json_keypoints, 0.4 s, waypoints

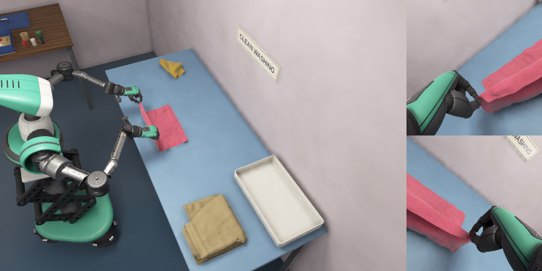R 607 -160 933, 28 0 -96, 96 0 28, 0, tips 12 45 121, 17 52 124, 6 45 63, -10 43 56, -22 42 51. L 613 163 933, 28 0 -96, -96 -1 -28, 0, tips 16 -39 123, 17 -53 124, 7 -45 62, -10 -43 56, -22 -42 51. Base. Camera 356 -1274 2320, 28 57 -77, 91 -42 2
{"right": {"points": [574.0, -159.3, 1048.7, 597.5, -159.7, 930.5, 616.7, -159.7, 936.1], "thumb": [11.6, 44.9, 121.4], "index": [17.0, 51.9, 124.2], "middle": [6.4, 44.9, 62.8], "ring": [-10.4, 42.6, 55.8], "little": [-22.0, 41.8, 50.9]}, "left": {"points": [578.7, 162.8, 1047.8, 603.0, 163.1, 929.8, 622.2, 163.2, 935.5], "thumb": [15.8, -39.2, 123.2], "index": [16.6, -53.2, 123.8], "middle": [6.8, -45.1, 62.5], "ring": [-10.5, -42.7, 55.7], "little": [-21.9, -41.8, 50.5]}, "base": [0.0, 0.0, 0.000]}

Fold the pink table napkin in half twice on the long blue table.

{"right": {"points": [603.5, -158.9, 1061.2, 615.7, -159.2, 941.4, 635.3, -159.1, 945.1], "thumb": [19.2, 70.2, 108.3], "index": [22.8, 23.7, 107.2], "middle": [6.4, 45.0, 62.7], "ring": [-10.6, 42.5, 56.1], "little": [-21.5, 41.7, 50.8]}, "left": {"points": [608.3, 163.0, 1060.8, 620.4, 163.3, 941.0, 640.0, 163.4, 944.6], "thumb": [19.7, -69.8, 107.6], "index": [22.5, -26.0, 108.7], "middle": [6.8, -45.2, 62.5], "ring": [-10.7, -43.1, 55.6], "little": [-21.4, -41.8, 50.4]}, "base": [0.1, 0.0, 0.000]}
